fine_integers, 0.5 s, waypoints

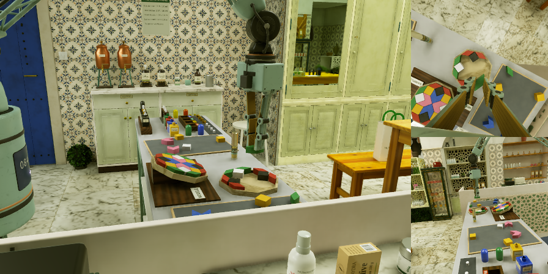R 839 -133 916, -1 1 -100, 33 -94 -1, 23. Camera 449 -1046 1204, 23 93 -27, 97 -24 1
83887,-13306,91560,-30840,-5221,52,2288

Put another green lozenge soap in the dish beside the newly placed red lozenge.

83527,-16835,83515,-31051,-4644,53,0
